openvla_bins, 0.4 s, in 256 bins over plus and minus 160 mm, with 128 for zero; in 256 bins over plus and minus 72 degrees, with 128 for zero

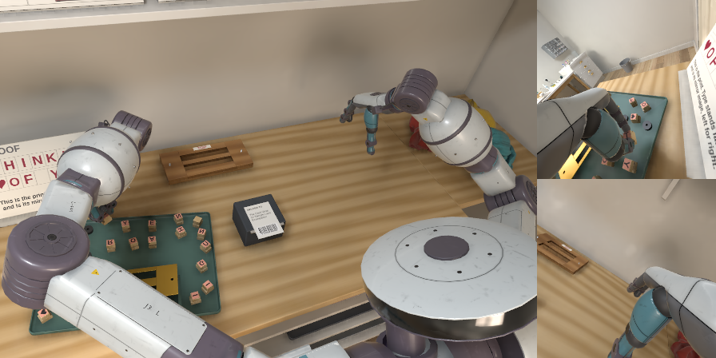R 260 -134 1240, -12 68 72, -39 -70 60, 119, tips 21 -14 152, 30 130 154, 6 130 155. L -439 93 1139, -12 68 72, 49 -59 64, 3, tips 21 -41 152, 24 -75 155, 9 -54 82. Base. Camera 1018, 12 -68 -72

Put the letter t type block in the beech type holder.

128 128 128 128 128 128 255 128 128 128 128 128 128 128 128 128 178 84 165 121 159 160 0 128 128 128 128 128 128 128 127 127 128 128 128
